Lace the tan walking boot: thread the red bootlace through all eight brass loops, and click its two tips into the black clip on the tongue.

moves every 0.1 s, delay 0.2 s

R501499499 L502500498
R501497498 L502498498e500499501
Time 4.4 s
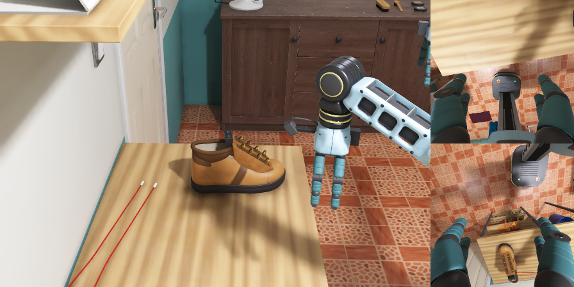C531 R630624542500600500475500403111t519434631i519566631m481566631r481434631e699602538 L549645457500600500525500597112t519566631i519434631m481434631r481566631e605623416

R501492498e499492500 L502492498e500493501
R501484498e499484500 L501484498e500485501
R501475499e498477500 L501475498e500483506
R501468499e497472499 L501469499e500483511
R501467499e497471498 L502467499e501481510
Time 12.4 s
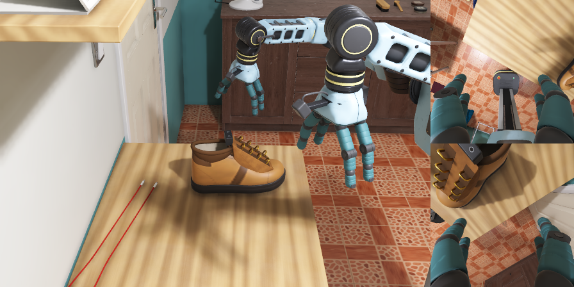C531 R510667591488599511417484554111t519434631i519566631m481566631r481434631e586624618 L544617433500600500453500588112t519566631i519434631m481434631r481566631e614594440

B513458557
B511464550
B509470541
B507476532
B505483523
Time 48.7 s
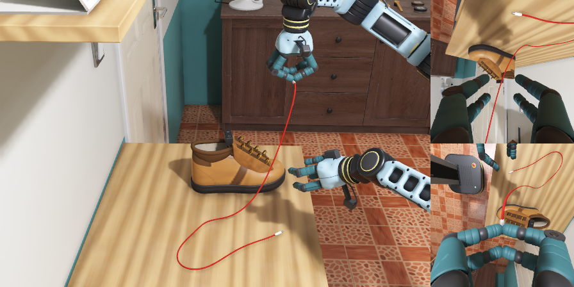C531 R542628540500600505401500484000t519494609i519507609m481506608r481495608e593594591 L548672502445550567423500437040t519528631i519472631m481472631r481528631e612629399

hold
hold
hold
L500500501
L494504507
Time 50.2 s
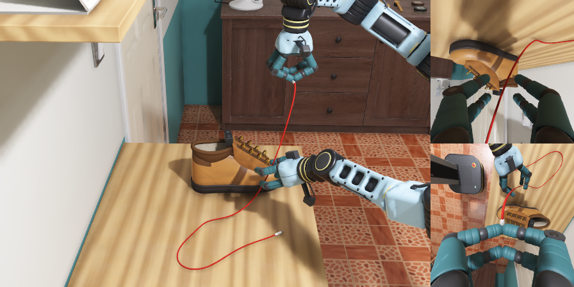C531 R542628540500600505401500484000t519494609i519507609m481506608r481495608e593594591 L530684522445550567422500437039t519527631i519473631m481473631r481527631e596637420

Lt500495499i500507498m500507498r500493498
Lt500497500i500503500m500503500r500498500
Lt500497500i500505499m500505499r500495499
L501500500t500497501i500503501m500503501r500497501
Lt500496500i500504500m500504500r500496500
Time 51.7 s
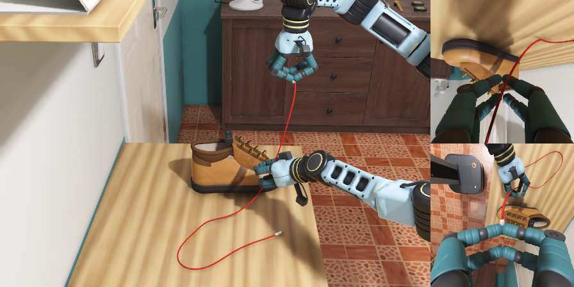C531 R542628540500600505401500484000t519494609i519507609m481506608r481495608e593594591 L526687526445550567423500437000t519507631i519492631m481492631r481509631e593639425

Lt500495499i500506499m500505500r500495500
Lt500495499i500507499m500506500r500495500
Li500508499r500494500
Lt500495498i500507497m500505498r500495498
Lt500490496i500513494m500512494r500488494
Lt500487494i500518491m500517491r500483491
Lt500486493i500520490m500519490r500482490
hold
Lr500482491
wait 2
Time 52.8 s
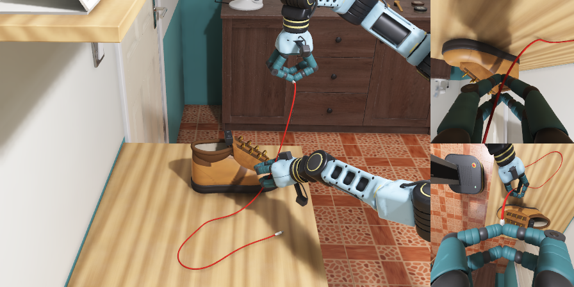C531 R542628540500600505401500484000t519494609i519507609m481506608r481495608e593594591 L526687526445550567423500437000t519503632i519493633m481495632r481506632e593639425

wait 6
R501501503 L502498498
R500504508 L504497496
R499509518 L509494490
R498513526 L515490484
R497517534 L525483476e514488471
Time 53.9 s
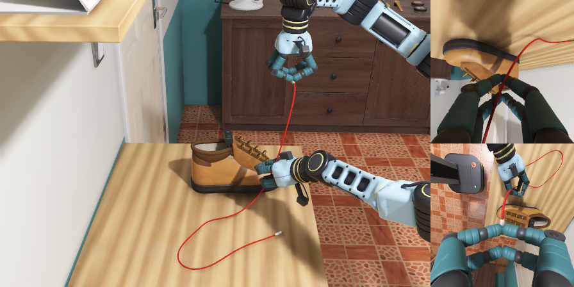C531 R542629541500600505401500484000t519494609i519507609m481506608r481495608e593595592 L527687525445550567423500437000t519503632i519493633m481495632r481506632e594639424

R495520537 L533477471
R494521537 L539471467
R493521535 L540466468
R492522533 L536459471e528473466
R490523530 L529453477e526467473
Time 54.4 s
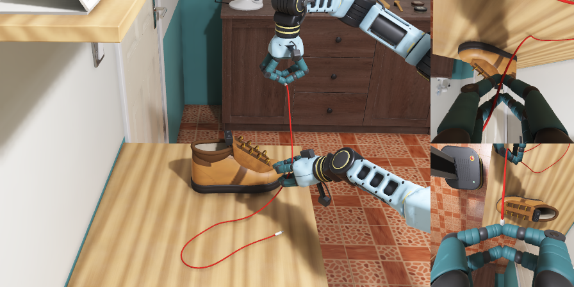C531 R540637556500600504401500484000t519494609i519507609m481506608r481495608e595600603 L539678513444550566423499436000t519503632i519493633m481495632r481506632e601635411

R490523526499504500500e504510511 L510449486e515462487
R491522521497508500500 L490448495
R492520515493512500500 L472448502
R493519510490515500500 L464452505
R495516504487516500500 L462458507
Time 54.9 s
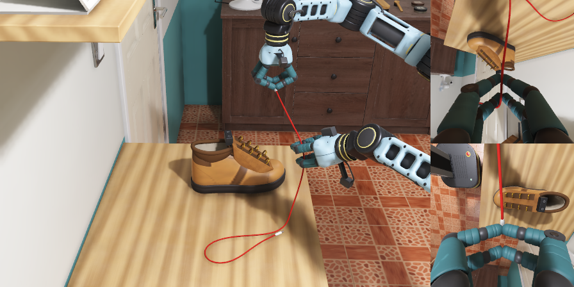C531 R536647568500600502400500490000t519494609i519507609m481506608r481495608e598605610 L544657506445550567423500436000t519503632i519493633m481495632r481506632e610622401

R496513500485516501500i500493495 L463463508e484483523
R496511497484516502500 L465468510
R496511496483516502500 L466470511
R494510495483516503500 L467473513
R493510494483515504500 L468475514
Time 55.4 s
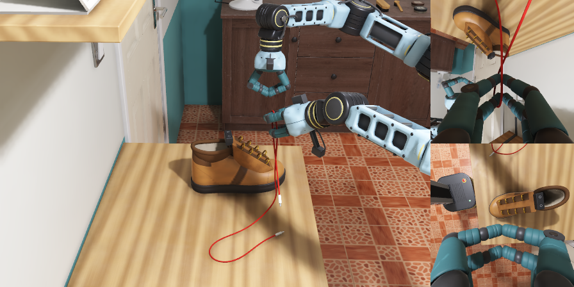C531 R533654569497598482401500514000t519495608i519506608m481506608r481495608e600611615 L527640510445551567422500437000t519503632i519493633m481495632r481506632e604612410

R493509493484515505500 L470476516
R493508492484515505500t500502499i500497498m500496498r500503498 L472477517
R492507491484515506500t500499500i500501500m500499500r500501500 L475478519
R491508491484515507500m500499500r500500499 L477480520
R491509491484515508500m500500499 L480480522
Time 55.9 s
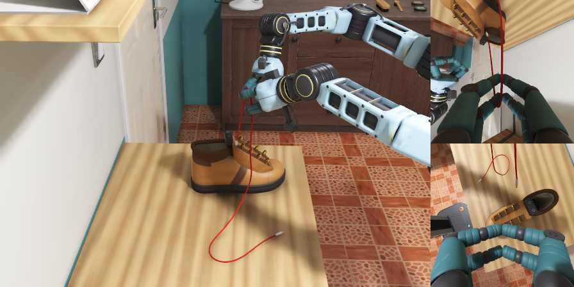C531 R529659566484590460407500537000t519495608i519506608m481506608r481494608e605617622 L513629517446551567422500437000t519503632i519493633m481495632r481506632e596611423

R491509491485515509500r500501499 L484481523
R490509490485515510500t500502499i500498498m500498498r500503498 L489482524
R491509490486514510500t500504497i500494496m500494496r500506496 L494484523
R494506493490509507500 L498490516
Rt500501500i500499500m500499500r500501500
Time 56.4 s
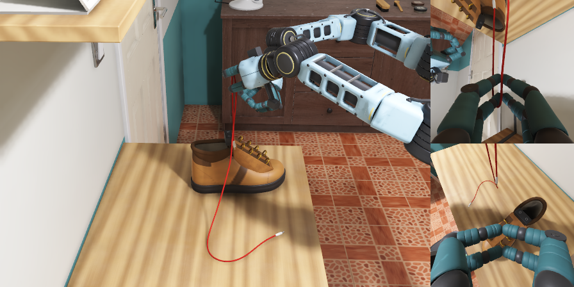C531 R524662562465578448417500556000t519494608i519507608m481507608r481494608e611622627 L505621527446551567422500437000t519503632i519493633m481495632r481506632e591609439

Rt500500501r500500499
Ri500501500m500500499r500500499 L501499498
Rt500500499i500500499m500500499
Rt500500499i500499499r500501499
hold
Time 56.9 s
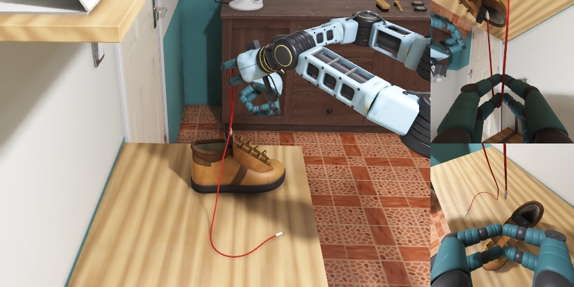C531 R522664561456571445422500562000t519494609i519507608m481507608r481493608e613624628 L504619531445550567423500437000t519503632i519493633m481495632r481506632e591609444

Rt500501499i500497499m500498499r500502499
R502499498t500504497i500494496m500494496r500506496
hold
R502499498t500501500i500499500m500499500r500501500
Rt500500501i500501500
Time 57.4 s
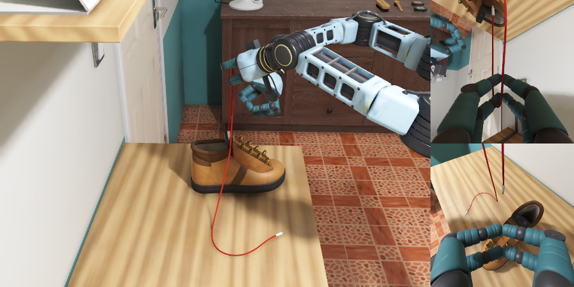C531 R522664561456571444421500562000t519494608i519506607m481506607r481494608e613624628 L504619531445550567423500437000t519503632i519493633m481495632r481506632e591608444

Rm500501500r500500499
Rm500500499r500500499
Rt500500499i500499499
Rt500501498i500497498m500497498r500502498
Rt500504497i500494496m500494496r500506496
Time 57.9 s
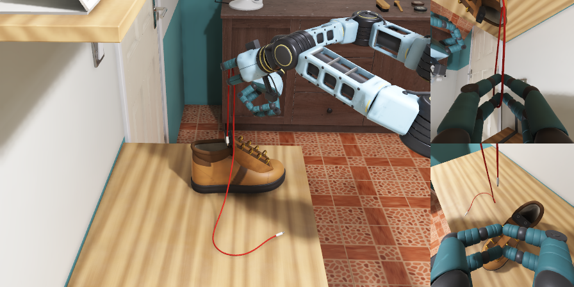C531 R522664560456571445421500562000t519494609i519508608m481507608r481493608e613624628 L504619531445550567423500437000t519503632i519493633m481495632r481506632e591608444

hold
Rt500500501i500499500m500499500r500501500
R500501497498503502500m500500501 L503497503
R496506494494507505500t500499500i500500501r500499500 L506493513
R492511491491511508500i500500499m500500499r500500499 L513490525
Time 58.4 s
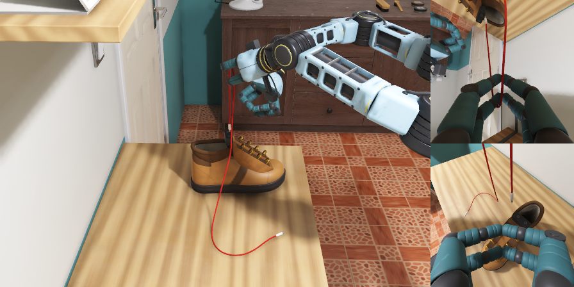C531 R522664560456571444422500562000t519494608i519507608m481506608r481494608e613624628 L504619531445550567423500437000t519503632i519493633m481495632r481506632e591608444

R489516490489513510500r500501499 L522490534
R490517489490511509500t500501499i500499499 L529494535
R492517489t500503499i500496498m500497498r500504498e492502495 L531498530
R494513490497503504500t500505497i500493496m500493496r500507496 L528502522
R496509493i500494496m500494496r500506496 L521503514
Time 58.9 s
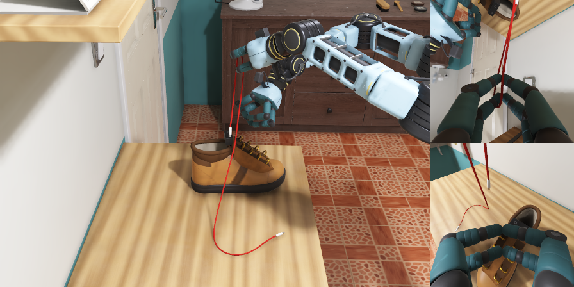C531 R517669557440558444432501573000t519493608i519507608m481507608r481493608e614627629 L512616543445550567423500436000t519503632i519493633m481495632r481506632e592605450

R498505496t500502498i500496497m500496497r500503497 L513503508
R500502498500500500500t500497499i500501499m500502499r500498499 L507501504
Rt500492501i500507501m500508501r500492501
Rt500491502i500509502m500510502r500490502
hold
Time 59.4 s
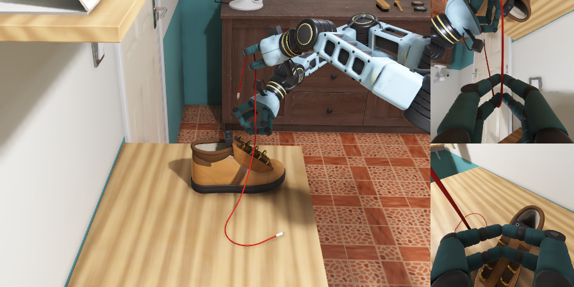C531 R515673555438556444433500574000t519494608i519506607m481506607r481494607e612627627 L519617549445550567423500436000t519503632i519493633m481495632r481506632e593601450

Rm500504501r500496501
R503498500t500493500i500508500m500507500r500493500
R504497502i500506500m500506500r500494500
R507494504500501500500t500496500m500504500
R511492507500502500500t500499500r500498500
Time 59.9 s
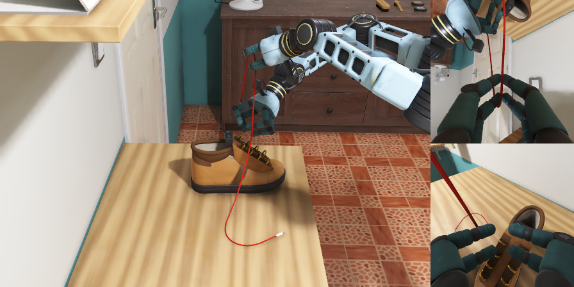C531 R516673555439556444433500574019t519482609i519517609m481518609r481482609e612627627 L519617549445550567423500437000t519503632i519493633m481495632r481506632e593601450

R513492507500505500500
R514495504500510501500r500501500
R513498500500516501500
R512501497500520502500
R511503496499522502500
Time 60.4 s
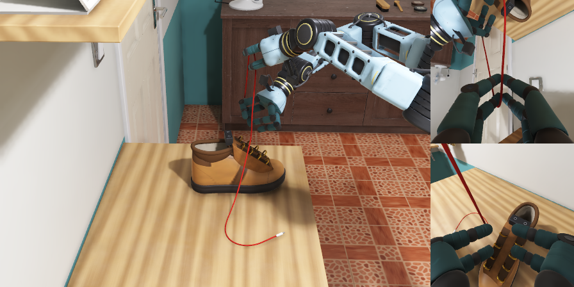C531 R520670558434555449439500579024t519479609i519520609m481520609r481480609e617626630 L519617549445550567423500437000t519503632i519493633m481495632r481506632e593602450

R510503496499523503500
R509503496498522503500
R508502496499520503500
R506501496499515502500
R504500498499510501500
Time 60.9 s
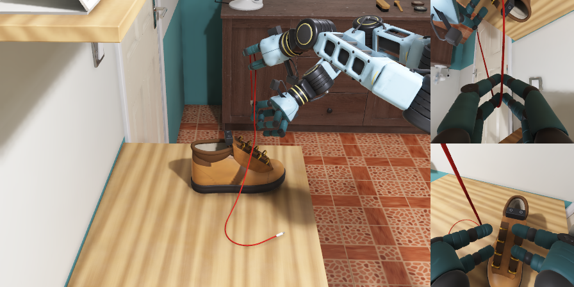C531 R524672557419553473468500595024t519479609i519520609m481520609r481480609e617629630 L519617549445550567423500437000t519503632i519493633m481495632r481506632e593602450

hold
hold
R502499499
hold
hold
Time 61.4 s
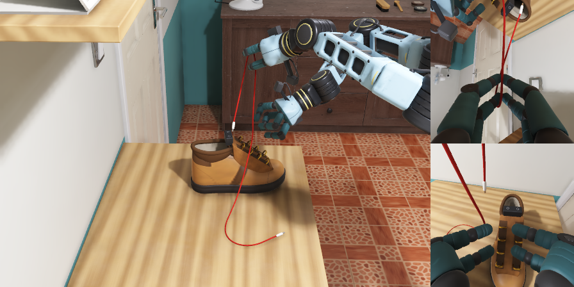C531 R525672557416551482479501598024t519479609i519520609m481520609r481480609e614630629 L519617549445550567423500437000t519503632i519493633m481495632r481506632e593602450

hold
hold
hold
hold
hold
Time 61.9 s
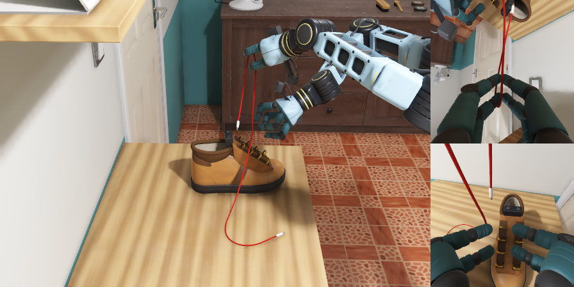C531 R525672557416551482479501598024t519479609i519520609m481520609r481480609e614630629 L519617549445550567423500437000t519503632i519493633m481495632r481506632e593602450

hold
hold
hold
hold
hold
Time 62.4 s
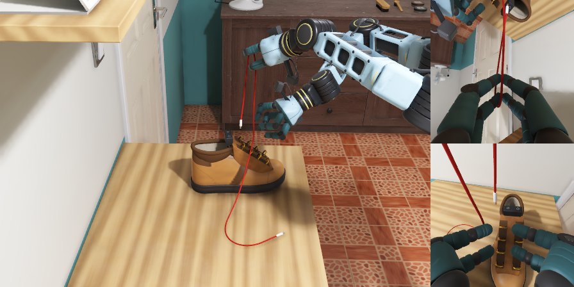C531 R525672557416551482479501598024t519479609i519520609m481520609r481480609e614630629 L519617549445550567423500437000t519503632i519493633m481495632r481506632e593602450

hold
hold
hold
hold
hold
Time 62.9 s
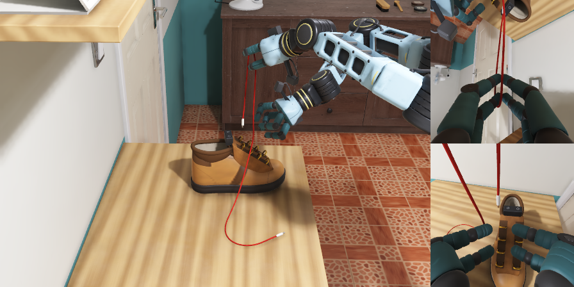C531 R525672557416551482479501598024t519479609i519520609m481520609r481480609e614630629 L519617549445550567423500437000t519503632i519493633m481495632r481506632e593602450

hold
hold
hold
hold
hold
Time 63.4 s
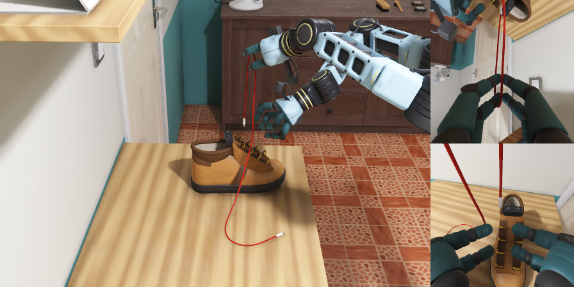C531 R525672557416551482479501598024t519479609i519520609m481520609r481480609e614630629 L519617549445550567423500437000t519503632i519493633m481495632r481506632e593602450

hold
hold
hold
hold
hold
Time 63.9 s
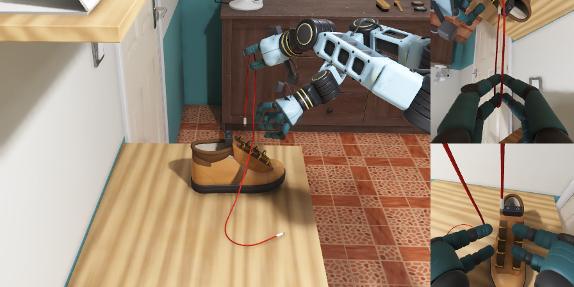C531 R525672557416551482479501598024t519479609i519520609m481520609r481480609e614630629 L519617549445550567423500437000t519503632i519493633m481495632r481506632e593602450

hold
hold
hold
hold
R501498501501498500500
R501495503502494499500
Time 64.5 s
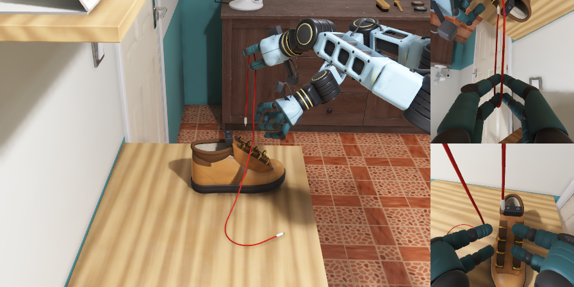C531 R525672557416551482479501598024t519479609i519520609m481520609r481480609e614630629 L519617549445550567423500437000t519503632i519493633m481495632r481506632e593602450

R501490506502489497500
R502486508503484495500
R502483510503481494500
R502481510503479494500
R501480511503479494500
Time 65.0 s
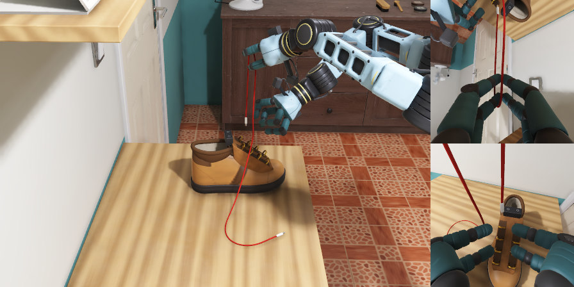C531 R525670559421555474468499595024t519479609i519520609m481520609r481480609e618629631 L519617549445550567423500437000t519503632i519493633m481495632r481506632e593602450

R500480511503478495500
R500481510503479495500
R501482509503480495500
R502486506502484495500
R502489503501488497500
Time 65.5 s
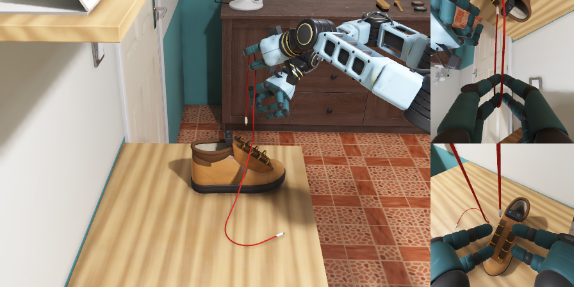C531 R526662563437563454440498580024t519480609i519520609m481520609r481480609e623626633 L519617549445550567423500437000t519503632i519493633m481495632r481506632e593602450

R502494501
hold
R502499499500499500500
hold
R501499499
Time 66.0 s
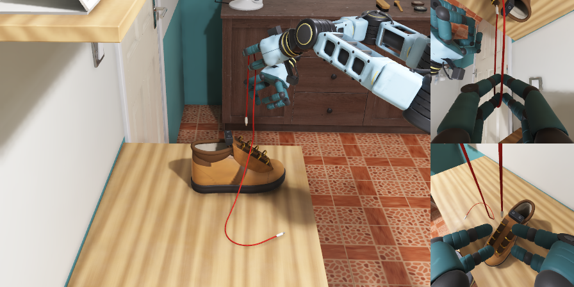C531 R526658565448566446428500569024t519480609i519520609m481520609r481480609e622625632 L519617549445550567423500437000t519503632i519493633m481495632r481506632e593602450

hold
hold
hold
Ri500500501m500500501r500499501
Rt500494508i500506508m500506508r500493508
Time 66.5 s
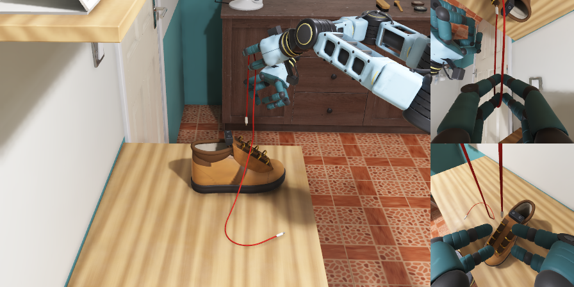C531 R526658565449566446427500569024t519480609i519520609m481520609r481480609e622625632 L519617549445550567423500437000t519503632i519493633m481495632r481506632e593602450

Rt500480518i500521519m500521519r500479519
Rt500466521i500536521m500536521r500463521
Rt500462513i500538514m500538514r500462514
Ri500525506m500525506r500475506
Ri500514500m500514500r500486500
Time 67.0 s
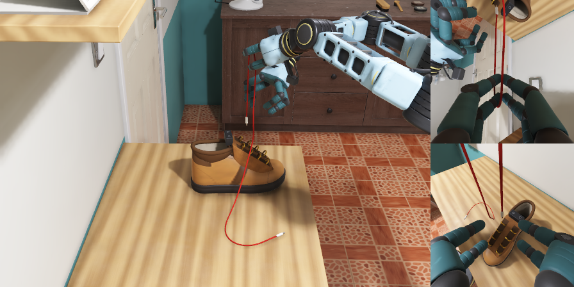C531 R526658565449566446427500569062t519460627i519538626m481538626r481462626e622625632 L519617549445550567423500437000t519503632i519493633m481495632r481506632e593602450

hold
hold
hold
Ri500501500m500501500
Rt500508500i500492500m500492500r500508500
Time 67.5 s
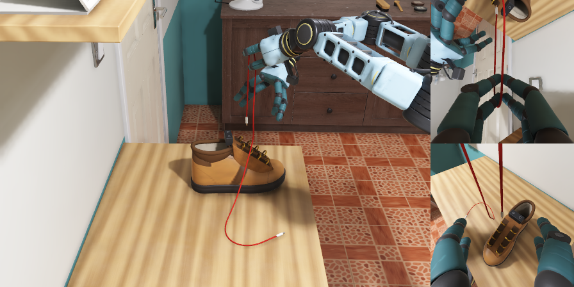C531 R526658565449566446427500569111t519434631i519565631m481565631r481435631e622625632 L519617549445550567423500437000t519503632i519493633m481495632r481506632e593602450

Rt500512500i500488500m500488500r500512500
Ri500489500m500489500r500511500
Rt500510499i500490499m500489499r500511499
Rt500511500i500489500m500489500r500511500
Rt500511500i500489500m500489500r500511500
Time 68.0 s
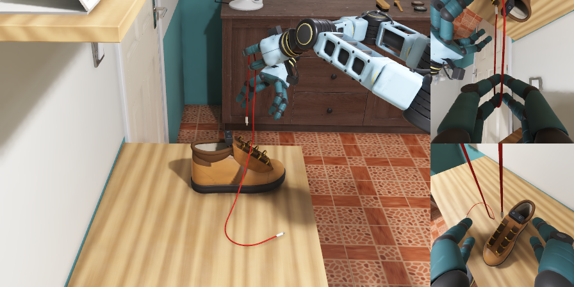C531 R526658565449566446427500569094t519445632i519555632m481556632r481444632e622625632 L519617549445550567423500437000t519503632i519493633m481495632r481506632e593602450

Rt500512500i500488500m500488500r500512500
Rt500511500i500489500m500489500r500511500
Rt500511500i500489500m500489500r500511500
Rt500512500i500489500m500488500r500512500
Rt500512500i500488500m500488500r500512500
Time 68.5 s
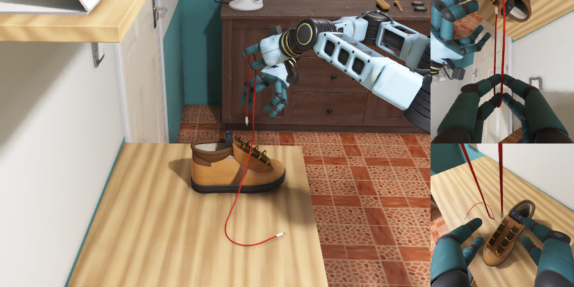C531 R526658565449566446427500569062t519462631i519540631m481540631r481460631e622625632 L519617549445550567423500437000t519503632i519493633m481495632r481506632e593602450

Rt500513500i500488500m500488500r500512500
Rt500508500i500487500m500487500r500513500
Rt500506500i500494500m500494500r500506500
Ri500494500m500494500r500506500
Rt500505498i500495498m500495498r500505498
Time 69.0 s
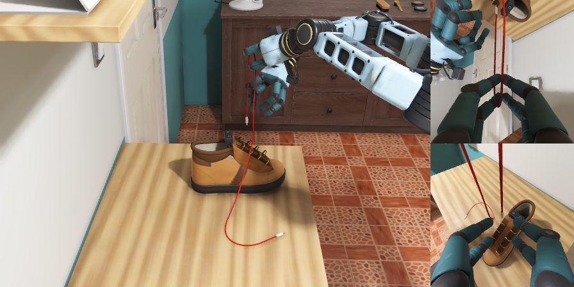C531 R526658565449566446427500569027t519479631i519523632m481523631r481477631e622625632 L519617549445550567423500437000t519503632i519493633m481495632r481506632e593602450

Rt500501500i500498500m500498500r500502500
Ri500499500m500499500r500501500
hold
hold
R499502497
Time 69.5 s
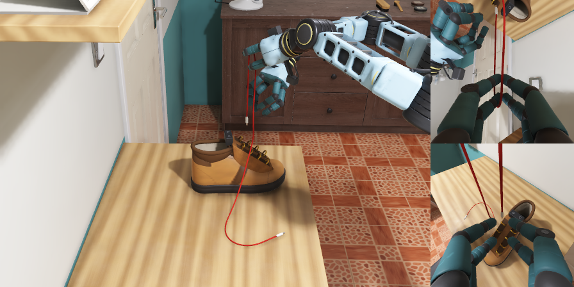C531 R526658565449566446427500569018t519483631i519518631m481517631r481483631e622625632 L519617549445550567423500437000t519503632i519493633m481495632r481506632e593602450

R497506494501500500500e492497496
R494511490e488495494
R491513488
R491513488
R492512490
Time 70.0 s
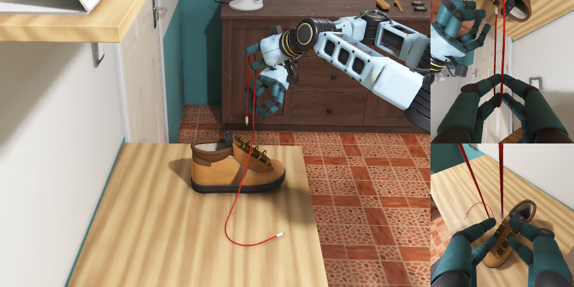C531 R525660564449567446427500569019t519483631i519518631m481517631r481483631e620624631 L519617549445550567423500437000t519503632i519493633m481495632r481506632e593601450

R494509492
R496506494500500500500
R499503495
hold
R501500499
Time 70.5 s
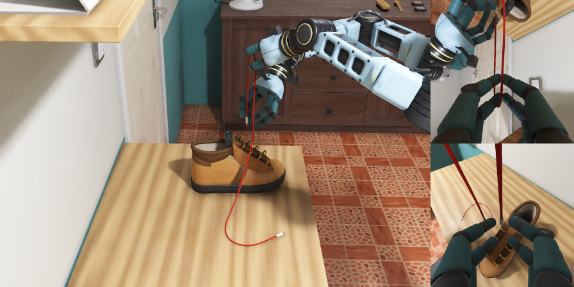C531 R521666560449567446427500569019t519483631i519518631m481517631r481483631e615624629 L519617549445550567423500437000t519503632i519493633m481495632r481506632e593601450

hold
Rt500506500i500495500m500495500r500505500
hold
Rt500506500i500495500m500495500r500505500
Rt500506500i500495500m500495500r500505500
Rt500506500i500495500m500495500r500505500
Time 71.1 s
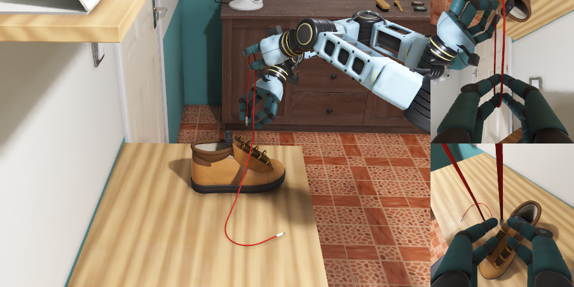C531 R521666560449567446427500569011t519487632i519515631m481514631r481486631e614624629 L519617549445550567423500437000t519503632i519493633m481495632r481506632e593601450

Rt500506500i500495500m500495500r500505500
Rt500501500i500499500m500495500r500505500
Rt500504498i500494498m500497499r500503499
Rt500509496i500486494m500491495r500509495
Rt500513493i500480490m500484491r500516491
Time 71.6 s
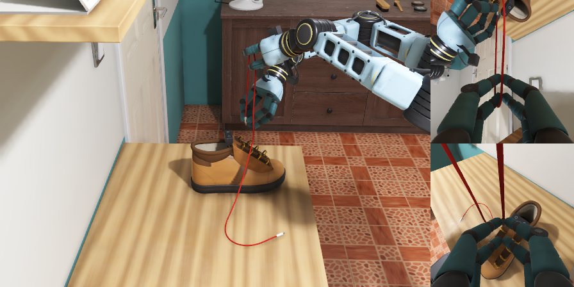C531 R521666560449567446427500569003t519492632i519512632m481508631r481492631e614624629 L519617549445550567423500437000t519503632i519493633m481495632r481506632e593601450

Rt500514492i500478488m500483490r500517490
Rt500514493
Rt500513494i500479489
hold
hold
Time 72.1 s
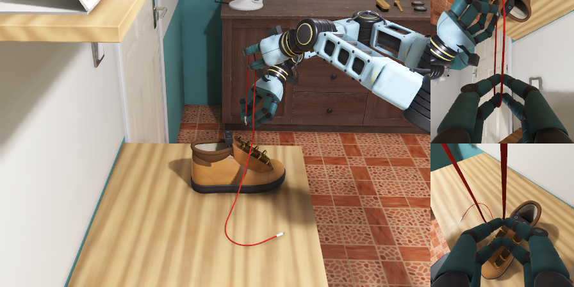C531 R521666560449567446427500569000t519494631i519510632m481505630r481495630e614624629 L519617549445550567423500437000t519503632i519493633m481495632r481506632e593601450

R501499498501501498500 L501501498
R500500498502503496500 L499502498
R500502496504507492500 L497505497
R499503495505510489500 L495507497
R498504495506512486500 L494508496
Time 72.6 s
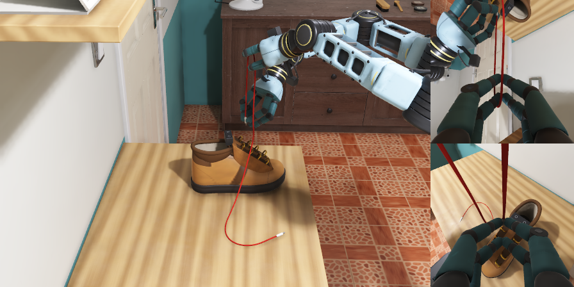C531 R520666559450569448429502570000t519494631i519510631m481505630r481495630e614624628 L518617549445550567423500437000t519503632i519493633m481495632r481506632e593602450

R498504495507513485500 L493509496
R498505495507513485500 L493511497500499500500
R499506494507513484500 L493512497
R498508494507513484500 L493513497
R498509494507513484500 L493514497
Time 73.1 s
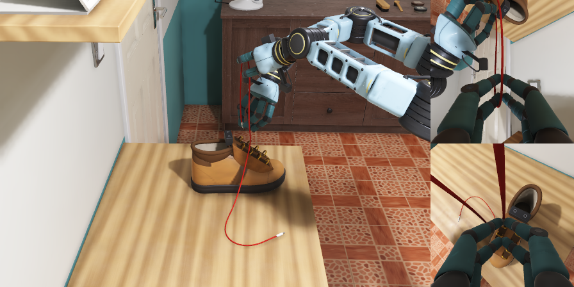C531 R519669558459583463444509582000t519494631i519510631m481505630r481495630e606620623 L515622548445550566423500436000t519503632i519493633m481495632r481506632e592604451

R498510494507513485500 L493516497
R498510495507513485500 L493516497
R498510495507511487500 L494516498
R497510495506509489500 L494514498
R497509497 L495512498
